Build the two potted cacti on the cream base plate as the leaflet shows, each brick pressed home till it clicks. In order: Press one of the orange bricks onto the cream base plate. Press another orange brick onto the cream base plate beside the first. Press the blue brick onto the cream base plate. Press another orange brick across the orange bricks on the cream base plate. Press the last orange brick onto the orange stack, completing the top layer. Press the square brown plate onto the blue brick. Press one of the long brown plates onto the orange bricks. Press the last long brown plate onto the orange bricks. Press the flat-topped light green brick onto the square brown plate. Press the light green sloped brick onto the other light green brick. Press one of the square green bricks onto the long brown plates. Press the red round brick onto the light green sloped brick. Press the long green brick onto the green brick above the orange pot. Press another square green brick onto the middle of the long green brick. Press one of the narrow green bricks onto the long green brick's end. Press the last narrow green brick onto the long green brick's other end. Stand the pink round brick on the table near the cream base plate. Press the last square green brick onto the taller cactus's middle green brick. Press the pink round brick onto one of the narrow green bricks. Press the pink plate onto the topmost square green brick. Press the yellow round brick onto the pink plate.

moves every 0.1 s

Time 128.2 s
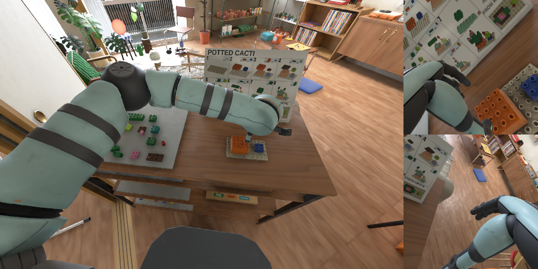C551 R603529314496600493552509585081t513490603i518589604m503590605e626515238 L537597333500600500491500400038t513495597i513425600m505464563e462537311 E507543

L464490507t500495493i500510489
L454499509499500501500t500496496i500503494
L450503510t500500499i500499500
L449504511t500493498i500504499m500500499
L449505511t500499499i500502500m500499500
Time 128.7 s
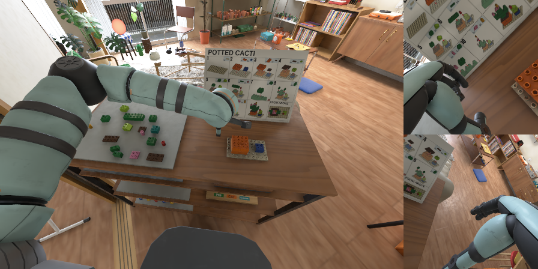C551 R603529314496600493552509585081t513490603i518589604m503590605e627515238 L512598338500600500490500400027t513488591i513433592m505464562e439536313 E507543

L449505510499499500500t500498500i500503499m500500499
L449505510t500501500i500499500m500500501
L449505510
L449504510499500501500
L449504511e459500482
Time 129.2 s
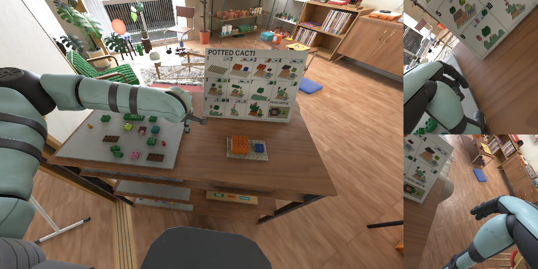C551 R603529314496600493552509585081t513490603i518589604m503590605e627516238 L484601345500600498491498400027t513488591i513433591m505463563e413538308 E507543

L450504511e461500480
L450504510e465501479
L449505510499500500500e466501477
L449504511e471500477
L450505511e474499477
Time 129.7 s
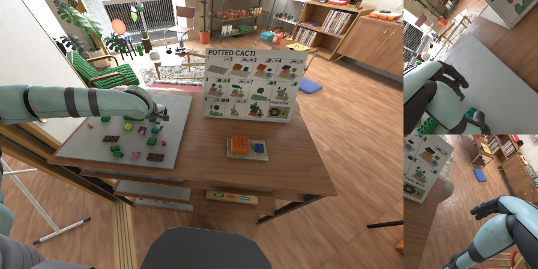C551 R603529314496600493552508585081t513490603i518589604m503590605e627516238 L456604351500600497491497400027t513488591i513433591m505463563e393538295 E507543

L450504511
L452504510
L455504509
L461507508499499500500
L468510506
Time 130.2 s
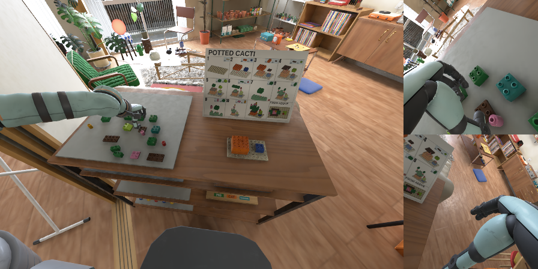C551 R603529314496600493552508585081t513490603i518589604m503590605e627516238 L432608357500600496491496400027t513488591i513433591m505463563e383537284 E507543

L479512504
L489513502
L496508500
L499501499
hold
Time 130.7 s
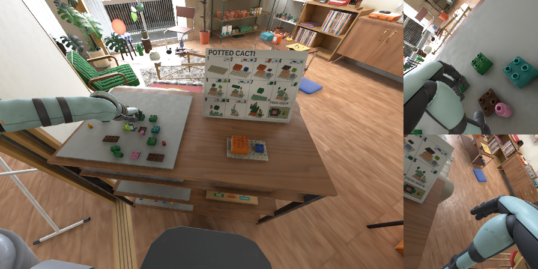C551 R603530314496600493552508585081t513490603i518589604m503590605e627516238 L427613357500600496492496400027t513488591i513433591m505463563e381539282 E507543

hold
hold
hold
L501499500
hold
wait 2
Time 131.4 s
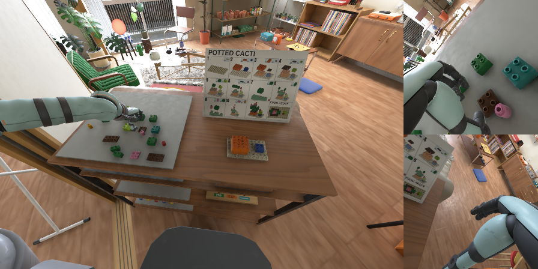C551 R603530314496600493552508585081t513490603i518589604m503590605e627516238 L428613358500600496492496400027t513488591i513433591m505463563e381540283 E507543

L501508498
L501517498
L500517499
L500513499
L500509499
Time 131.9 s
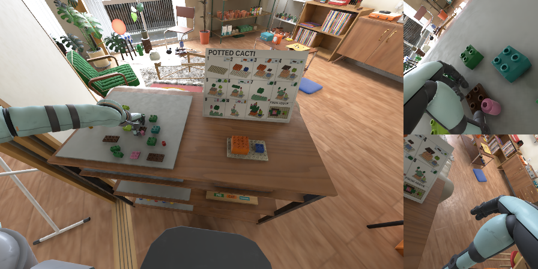C551 R603530314496600493552508585081t513490603i518589604m503590605e627516238 L428621357500600496492496400027t513488591i513433591m505463563e382543284 E507543

L500506499
hold
hold
L500500499500501500500
hold
